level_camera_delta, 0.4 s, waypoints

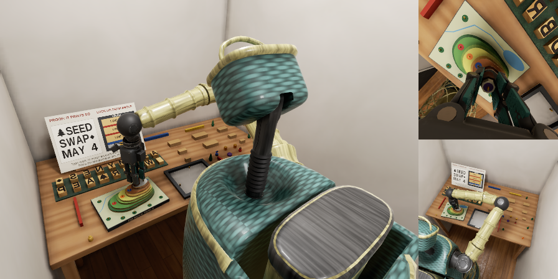R -266 620 775, 0 100 0, 41 0 91, 27. Base. Camera 740, 2 49 87, 100 -5 0

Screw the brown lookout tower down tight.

R500500500500598500487 B500500500
